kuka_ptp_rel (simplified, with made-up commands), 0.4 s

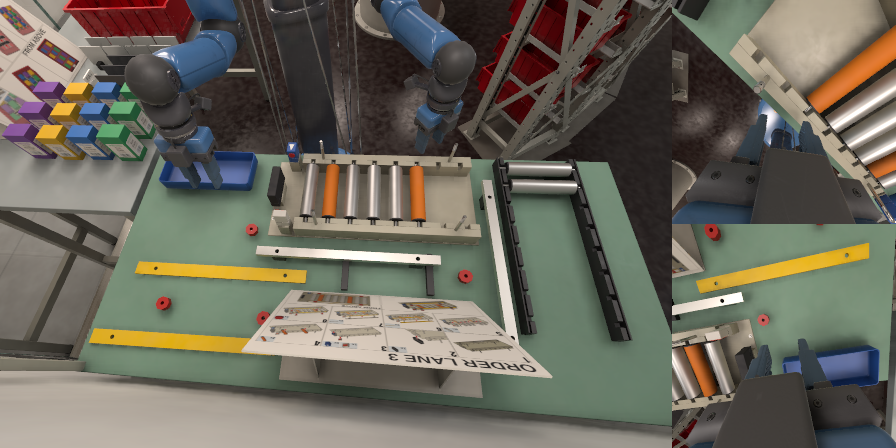R joints 20 -12 130 0 -105 0, 365 -321 185, 19 -7 -98, -34 -94 0, 40. L joints 1 -12 114 0 -102 15, 359 220 98, 0 0 -100, 29 -96 0, 47. Torso joints 830. Base. Camera 816 -119 730, -43 7 -90, 27 96 -6

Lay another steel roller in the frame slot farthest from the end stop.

R: PTP_REL {A1 0.18, A2 0.18, A3 -0.26, A4 0.08, A5 0.02, A6 -0.14}
L: PTP_REL {A1 21.23, A2 6.00, A3 -3.85, A4 -0.09, A5 -2.35, A6 -1.00}
